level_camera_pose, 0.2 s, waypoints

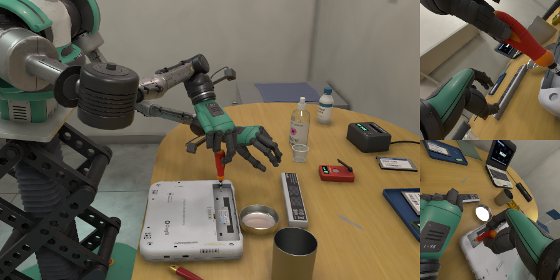R 28 449 846, -1 100 0, 57 1 -82, 14, tips 14 31 124, 24 58 125, 8 64 125, -10 43 56, -22 42 51. L 153 504 901, 68 69 -25, -47 67 57, 44, tips 15 -17 124, 23 -76 125, 6 -76 125, -10 -40 66, -22 -39 59. Camera 574, 0 43 90, 100 0 0
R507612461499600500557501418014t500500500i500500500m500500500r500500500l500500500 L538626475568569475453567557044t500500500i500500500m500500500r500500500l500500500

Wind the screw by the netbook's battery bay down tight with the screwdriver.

R507613462498600500514500401000t508527489i499493497m498482491
